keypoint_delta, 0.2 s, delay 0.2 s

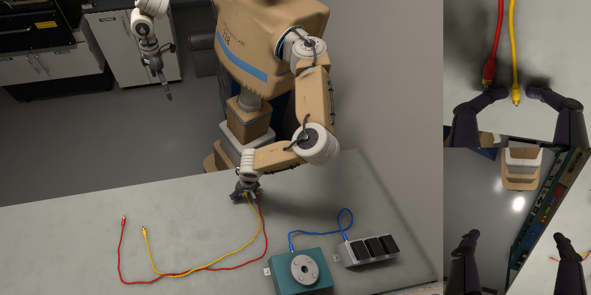R -242 610 697, 0 100 0, 52 0 -86, 126, tips 0 -74 146, 0 74 147. L 71 939 392, -2 100 5, -90 0 -44, 25, tips 0 21 130, 0 -21 131. Base. Camera 941, -2 83 56, 100 3 0

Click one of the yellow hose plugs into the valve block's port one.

R500500500500500500500500500 L500503500509501504490501495t500494500i500505500 B500500500
